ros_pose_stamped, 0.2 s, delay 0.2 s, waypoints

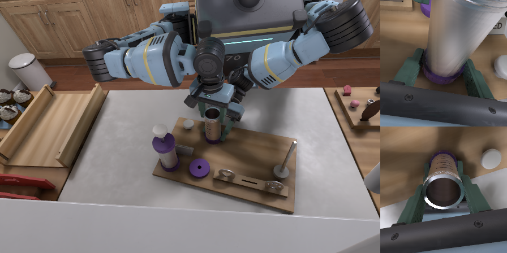R 434 -150 123, -2 2 -100, -47 -88 -1, 53. L 431 -146 27, 69 -52 -50, -61 -79 -1, 59. Base. Camera 889 -190 628, -64 -5 -77, 4 99 -9
right_pose: {position: {x: 0.4340, y: -0.1505, z: 0.1226}, orientation: {x: -0.970, y: 0.244, z: 0.010, w: 0.009}}
right_gripper: {position: 0.0526}
left_pose: {position: {x: 0.4306, y: -0.1463, z: 0.0271}, orientation: {x: 0.820, y: -0.281, z: 0.474, w: 0.155}}
left_gripper: {position: 0.0589}
base: {forward: 0.0000, left: 0.0000, turn_left: 0.000}

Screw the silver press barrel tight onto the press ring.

right_pose: {position: {x: 0.4336, y: -0.1510, z: 0.1228}, orientation: {x: -0.778, y: 0.628, z: 0.013, w: 0.003}}
right_gripper: {position: 0.0401}
left_pose: {position: {x: 0.4308, y: -0.1456, z: 0.0277}, orientation: {x: 0.819, y: -0.281, z: 0.475, w: 0.159}}
left_gripper: {position: 0.0438}
base: {forward: 0.0002, left: -0.0005, turn_left: -0.001}
